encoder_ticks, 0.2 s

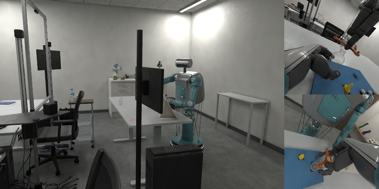R joints 77 22 -57 75 100 -104 -84, 488 -105 148, 0 1 -100, -73 69 0, 13, tips 15 27 124, 16 65 126, 7 45 63. L joints 25 13 -51 99 -1 -25 99, 488 -99 61, 13 -93 -34, -99 -14 0, 47, tips 15 -16 124, 24 -78 125, 6 -78 125. Torso joints 239. Base. Camera 1636 2289 626, -37 -91 -17, -93 37 1
2922,2302,1397,2901,3188,864,1088,13,15,27,124,16,65,126,7,45,63,2332,2195,1472,3172,2037,1766,3170,47,15,-16,124,24,-78,125,6,-78,125,239,0,0,2048

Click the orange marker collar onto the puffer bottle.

2939,2291,1360,2878,3203,866,1045,0,16,39,121,17,53,122,7,45,63,2333,2196,1472,3175,2038,1764,3170,48,15,-15,124,24,-78,125,6,-78,125,238,0,0,2048
